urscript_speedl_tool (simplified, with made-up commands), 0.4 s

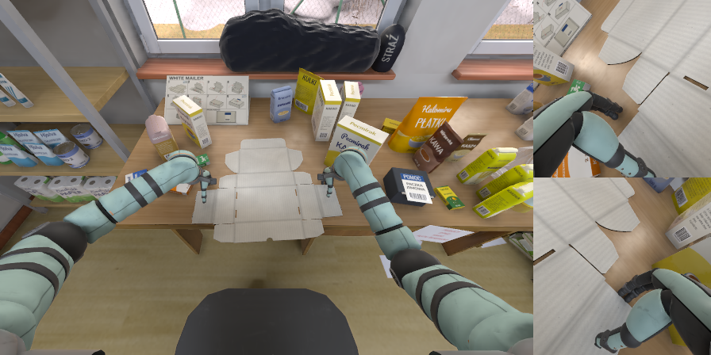R 223 615 410, 0 96 -28, 0 28 96, 57, tips 13 5 105, 18 74 106, 4 74 105. L -218 613 395, 0 96 -26, 0 -26 -96, 81, tips 13 9 104, 18 -88 105, 4 -85 105. Base. Head 0 48. Camera 1396, 0 80 60, 100 0 0

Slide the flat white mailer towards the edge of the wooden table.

right: speedl(in_tool([0.000, 0.006, 0.002, 0.00, 0.00, 0.00]), a=5)
right: rq_move(80)
right: set_thumb([0.000, 0.000, 0.000])
right: set_index([0.000, 0.000, 0.000])
right: set_middle([0.000, 0.000, 0.000])
left: speedl(in_tool([0.000, -0.007, 0.002, 0.00, 0.00, 0.00]), a=5)
left: rq_move(0)
left: set_thumb([0.000, 0.000, 0.000])
left: set_index([0.000, 0.000, 0.000])
left: set_middle([-0.003, -0.006, -0.003])
set_base([-0.050, 0.000, -0.001])
set_head([0.00, 0.00])
